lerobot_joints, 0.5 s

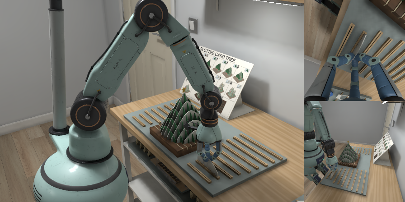R joints 27 23 123 9 27 -35, 338 -185 72, 0 1 -100, 100 0 0, 0, tips 0 -9 147, 5 5 146, -5 5 145. Torso joints 268. Base. Camera -313 -957 797, 43 79 -43, 86 -50 -5
{"j1.pos": 27.3, "j2.pos": 23.2, "j3.pos": 122.8, "j4.pos": 8.7, "j5.pos": 27.3, "j6.pos": -34.8, "grip.pos": 0, "thumb_x.pos": 0.0, "thumb_y.pos": -8.6, "thumb_z.pos": 146.8, "index_x.pos": 4.8, "index_y.pos": 4.8, "index_z.pos": 145.7, "middle_x.pos": -5.1, "middle_y.pos": 4.8, "middle_z.pos": 145.4, "t1.pos": 268.0, "forward.pos": 0.0, "left.pos": 0.0, "turn_left.pos": 0.0}

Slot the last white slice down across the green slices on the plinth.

{"j1.pos": 21.0, "j2.pos": 6.5, "j3.pos": 130.8, "j4.pos": 6.4, "j5.pos": 32.8, "j6.pos": -10.8, "grip.pos": 0, "thumb_x.pos": 0.0, "thumb_y.pos": 0.9, "thumb_z.pos": 142.0, "index_x.pos": -3.7, "index_y.pos": -2.5, "index_z.pos": 139.6, "middle_x.pos": 3.3, "middle_y.pos": -1.9, "middle_z.pos": 139.8, "t1.pos": 268.1, "forward.pos": 0.0, "left.pos": 0.2, "turn_left.pos": 0.0}
